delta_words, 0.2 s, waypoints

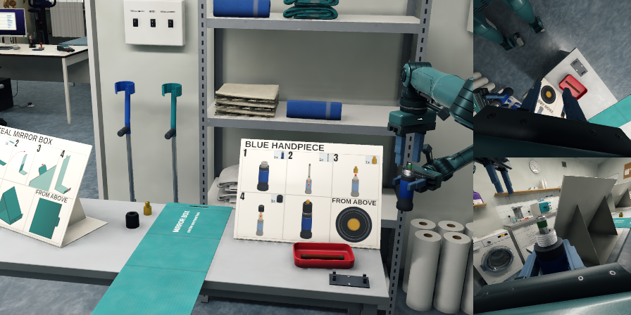R 509 598 1536, -78 0 -63, -63 0 78, 42. L 432 434 1292, 0 100 0, -91 0 -42, 42. Base. Camera 745, 0 32 95, 100 -1 0

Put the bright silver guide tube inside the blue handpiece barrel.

R up 1 close 10 L right 0 B509467505
